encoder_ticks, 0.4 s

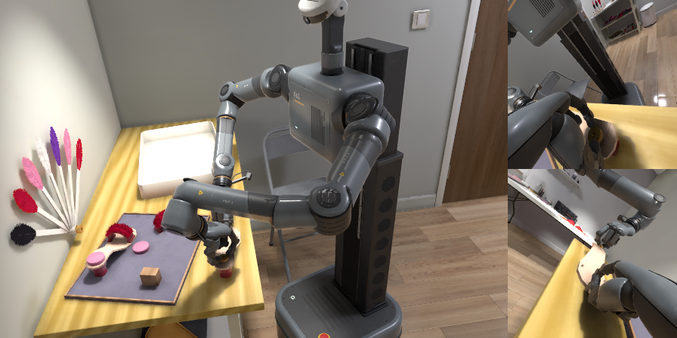R joints 29 69 -74 113 -57 1 109, 421 -57 -9, 18 32 -93, 48 80 37, 0, tips 35 77 94, 29 110 120, 6 40 65, -13 38 59. L joints 55 45 -53 87 106 -102 -102, 505 144 57, 0 1 -100, 89 45 0, 10, tips 18 -27 108, 25 -62 109, 6 -45 64, -14 -42 57. Torso joints 632. Base. Camera 746 965 815, -35 -80 -50, -90 44 -8
2372,2838,1211,3332,1400,2056,3291,0,35,77,94,29,110,120,6,40,65,-13,38,59,2677,2560,1440,3039,3251,888,889,10,18,-27,108,25,-62,109,6,-45,64,-14,-42,57,632,0,0,2048

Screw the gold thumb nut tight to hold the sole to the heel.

2407,2841,1171,3328,1402,2043,3304,0,36,77,94,28,104,123,6,40,65,-13,37,60,2653,2596,1457,3068,3267,965,1000,16,18,-24,108,25,-67,109,6,-45,65,-13,-42,57,632,0,0,2048
